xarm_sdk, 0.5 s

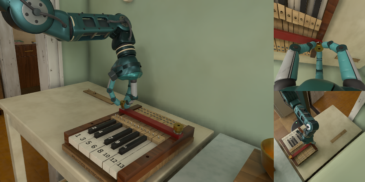R 430 339 90, -7 8 -99, -66 75 11, 20, tips 0 -19 152, 15 9 152, -17 10 152. Base. Camera 513 -300 358, -6 94 -33, 99 8 6
arm.set_servo_cartesian([430.1, 339.0, 90.4, 173.9, 0.1, -138.6])
arm.set_gripper_position(118)
arm.move_thumb(0.0, -19.1, 151.9)
arm.move_index(14.8, 8.6, 151.7)
arm.move_middle(-16.8, 9.7, 151.8)
base.move(0.0, 0.0, 0.0)

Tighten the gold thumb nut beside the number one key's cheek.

arm.set_servo_cartesian([429.9, 339.0, 91.1, 174.2, -0.2, -201.6])
arm.set_gripper_position(32)
arm.move_thumb(0.0, -6.5, 146.1)
arm.move_index(1.1, 0.7, 143.9)
arm.move_middle(-1.8, -0.3, 143.8)
base.move(-0.1, 0.0, 0.0)
